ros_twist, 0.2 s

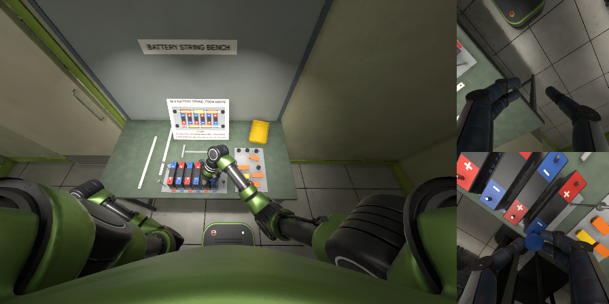R 391 91 1015, 2 -2 -100, 70 -72 3, 24, tips 0 -21 145, 12 20 146, -12 21 147. L 197 561 1052, 0 0 -100, -76 64 -1, 40, tips 0 29 146, 12 -28 147, -12 -28 147. Base. Head 0 60. Camera 99 2 1834, 50 0 -87, 0 -100 0

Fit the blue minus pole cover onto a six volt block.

right_twist: {linear: {x: 0.003, y: 0.001, z: -0.025}, angular: {x: 0.00, y: 0.00, z: 0.00}}
right_gripper: {position: 0.009}
right_thumb: {thumb_x: 0.000, thumb_y: 0.000, thumb_z: 0.000}
right_index: {index_x: 0.000, index_y: 0.000, index_z: 0.000}
right_middle: {middle_x: 0.000, middle_y: 0.000, middle_z: 0.000}
left_twist: {linear: {x: 0.000, y: 0.000, z: 0.000}, angular: {x: 0.00, y: 0.00, z: 0.00}}
left_gripper: {position: 0.040}
left_thumb: {thumb_x: 0.000, thumb_y: 0.000, thumb_z: 0.000}
left_index: {index_x: 0.000, index_y: 0.000, index_z: 0.000}
left_middle: {middle_x: 0.000, middle_y: 0.000, middle_z: 0.000}
cmd_vel: {linear: {x: 0.000, y: 0.000}, angular: {z: 0.00}}
head: {pan: 0.00, tilt: 0.00}
